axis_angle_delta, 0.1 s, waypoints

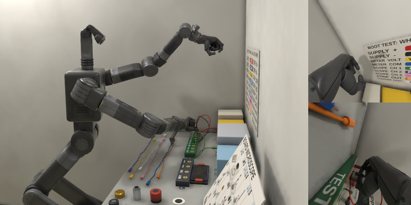R 625 141 802, 90 13 -41, -13 99 5, 0, tips 16 36 106, 19 57 107, 6 45 62, -10 44 55, -22 43 50. L 724 55 1258, 38 -21 -90, -91 -26 -32, 8, tips 18 -30 106, 18 -64 108, 6 -43 74, -10 -40 66, -22 -39 59. Base. Camera 267 -1493 1339, 6 98 -21, 100 -7 -5

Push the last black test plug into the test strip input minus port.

right position: 0.0 -0.1 -0.3; rotation: -0.75 0.66 -0.01 0.7; gripper: 0.0; thumb: 0.1 0.6 -0.2; index: 0.1 -0.6 -0.4; middle: 0.0 0.0 0.0; ring: 0.0 0.0 0.0; little: 0.0 0.0 0.0
left position: 0.0 0.0 0.0; rotation: -0.61 -0.76 0.23 0.2; gripper: 0.9; thumb: 0.0 0.0 0.0; index: -0.1 -0.1 -0.1; middle: 0.0 0.0 0.0; ring: 0.0 0.0 -0.1; little: 0.0 0.0 0.0
base: 0.0 0.0 0.0
